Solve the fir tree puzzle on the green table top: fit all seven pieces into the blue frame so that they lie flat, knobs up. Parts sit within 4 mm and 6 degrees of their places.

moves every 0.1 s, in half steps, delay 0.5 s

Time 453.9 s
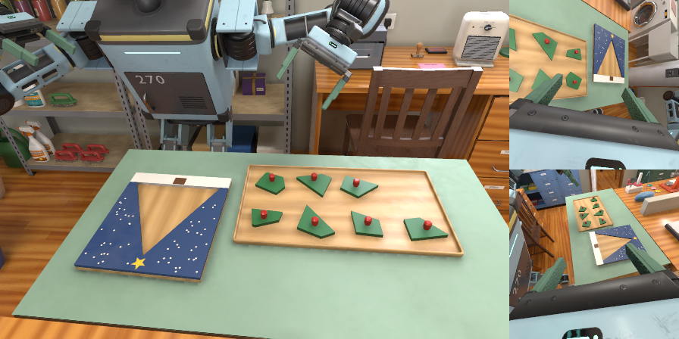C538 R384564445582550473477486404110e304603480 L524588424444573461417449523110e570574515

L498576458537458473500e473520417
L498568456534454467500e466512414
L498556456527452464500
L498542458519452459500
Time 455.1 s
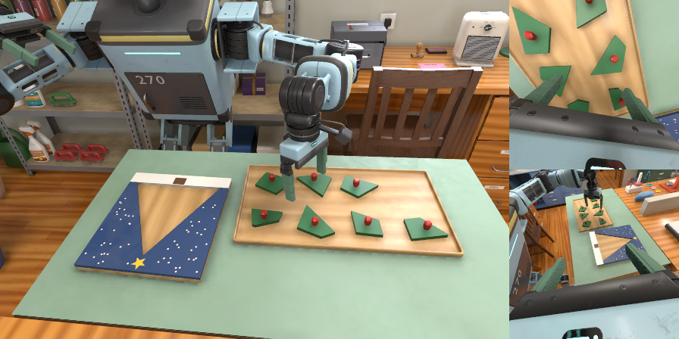C538 R384564445582550473477486404110e304602480 L525628397517598496440507420110e550584465

L497468478480480472500e466484474
L496474484483484478500
L496480488488488485500
L497488492493494491500
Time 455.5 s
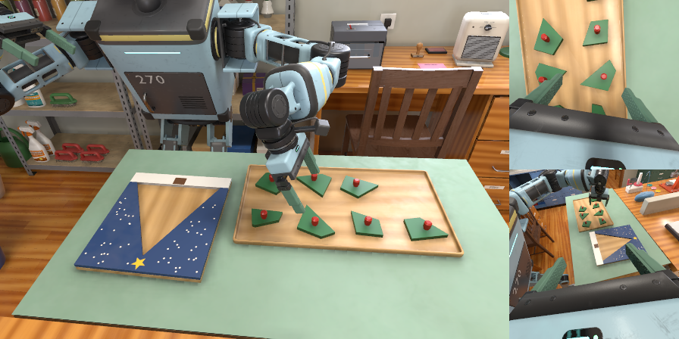C538 R384564445582550473477486404110e304603480 L525623388551586494472510405110e540581455

L497494496
hold
L500500502500500500500
hold
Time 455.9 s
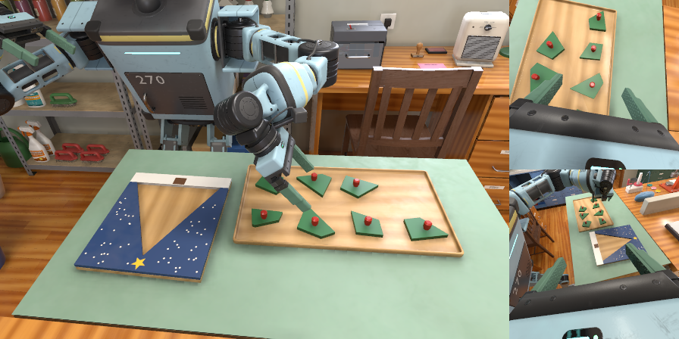C538 R384564445582550473477486404110e304602480 L524618385564576492485502401110e534578451

L500500500500500500489
L502510500e500494500
L502522500500500500460e503490504
L504536499500500500460e503492504
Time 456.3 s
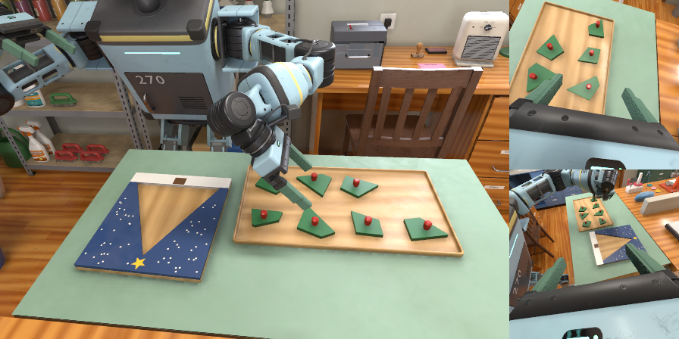C538 R384564445582550473477486404110e304602480 L524616384566574491487500401110e533578450

L508548499500500500460e500498500
L512552498500500500461e504508503
L514548498
L514538498
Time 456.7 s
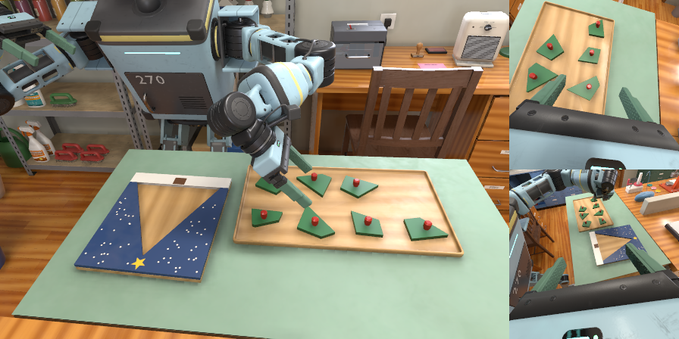C538 R384564445582550473477486404110e304602480 L524618384567574491487500401092e533577450

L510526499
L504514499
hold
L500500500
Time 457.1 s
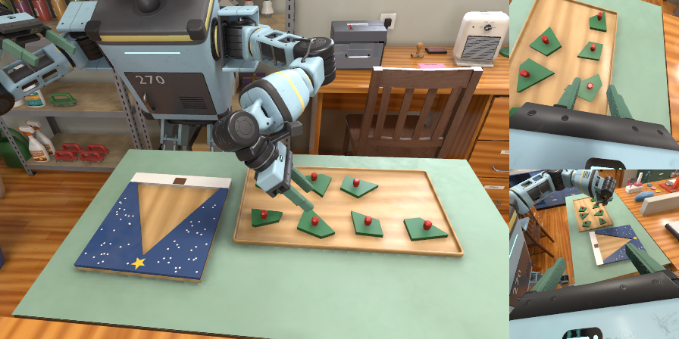C538 R384564445582550473477486404110e304602480 L526628384567574491487500401035e534578450

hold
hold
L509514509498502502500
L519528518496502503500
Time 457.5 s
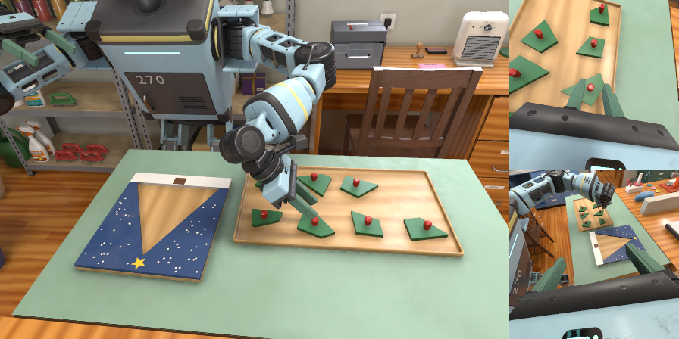C538 R384564445582550473477486404110e304602480 L527633383567574491487500401032e534580451

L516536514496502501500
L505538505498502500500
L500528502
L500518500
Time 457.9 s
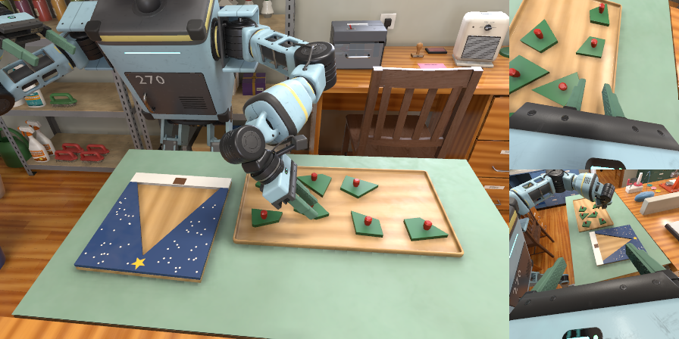C538 R384564445582550473477486404110e304602480 L528633384566574491487500401032e536580452

L500510500
L500506500
hold
hold
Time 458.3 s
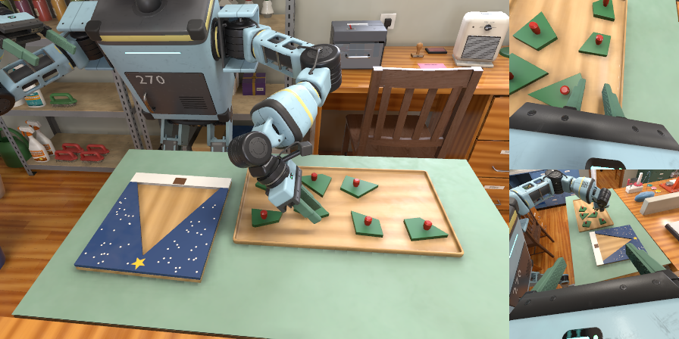C538 R384564445582550473477486404110e304602480 L530641386566575488485498401032e538584453

L500500500500500500468
hold
hold
hold
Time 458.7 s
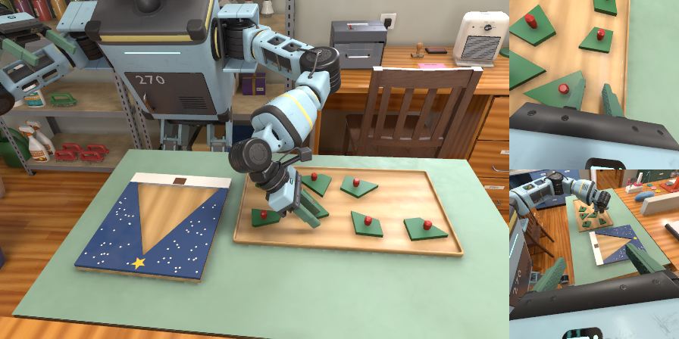C538 R384564445582550473477486404110e304602480 L530643386566575488485498401032e538584453

L500498500
L500488500
L500476500
L500466500
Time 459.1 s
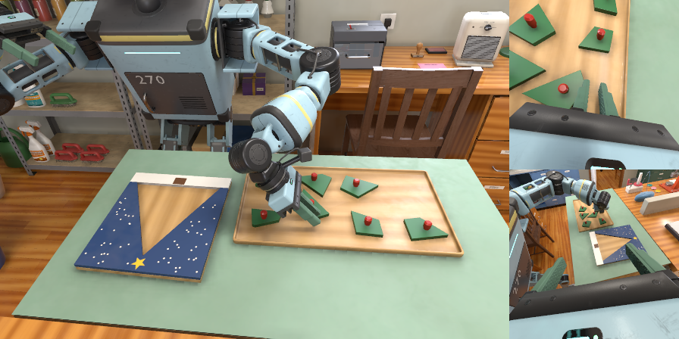C538 R384564445582550473477486404110e304602480 L530643386566575488485497401004e538584453

L500460500
L500464500
L500474500
L500488500
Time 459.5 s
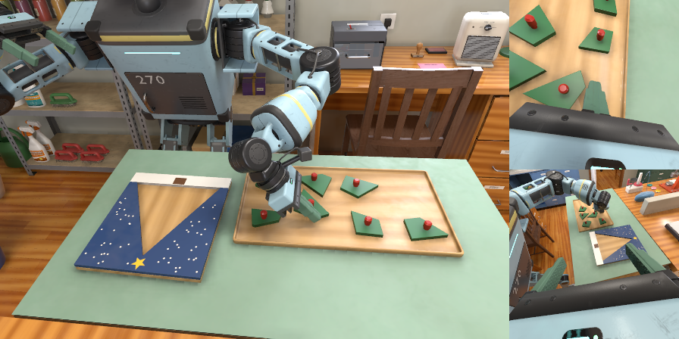C538 R384564445582550473477486404110e304602480 L530641386566575488485498401000e538583453

L500496500
hold
hold
L496500517500500500532
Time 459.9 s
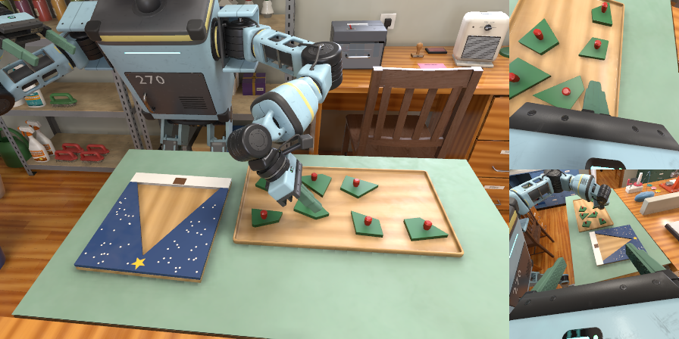C538 R384564445582550473477486404110e304602480 L530633386565575488485497401000e539580454

L492500533500500502500
L490498548e523492519
L489498556
L490500548
L494500531
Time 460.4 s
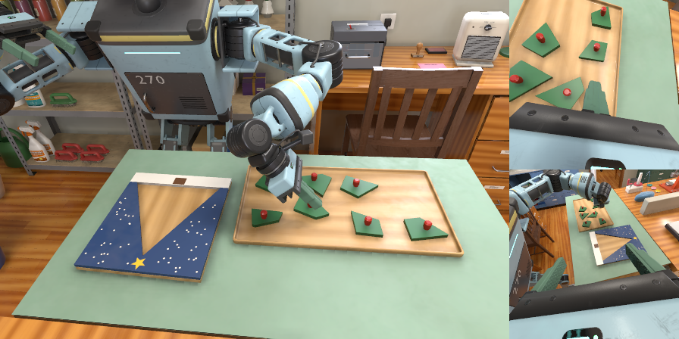C538 R384564445582550473477486404110e304602480 L530632386566575488485498401000e540580455

L498500514
hold
L500500500500500502500
L500500500
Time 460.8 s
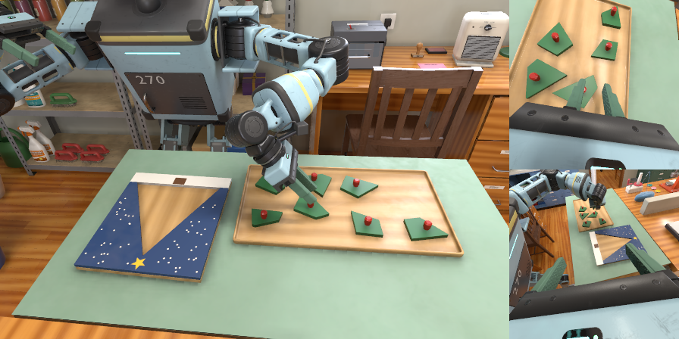C538 R384564445582550473477486404110e304603480 L528632397565575488485497401032e545579459

hold
hold
L504514497502498500500
L505526495504496501500
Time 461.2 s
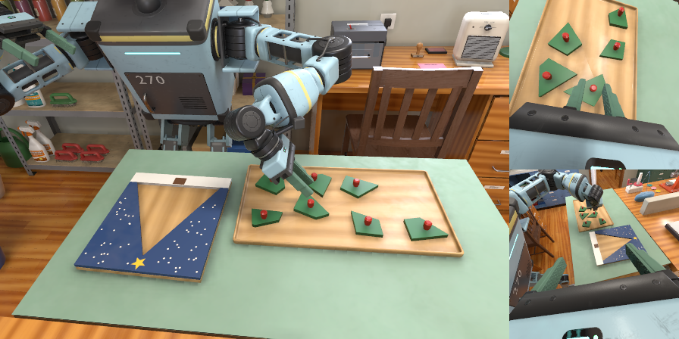C538 R384564445582550473477486404110e304603480 L527632400565575488485497401032e546579460

L507532495506496501500
L507532495504498501500
L506528497504498501500
L506524497
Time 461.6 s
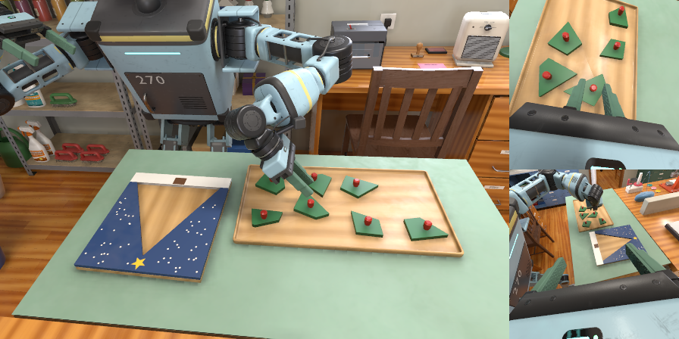C538 R384564445582550473477486404110e304602480 L528633400564576489486498401032e546580460

L504516497
L504512499
L502508502
hold
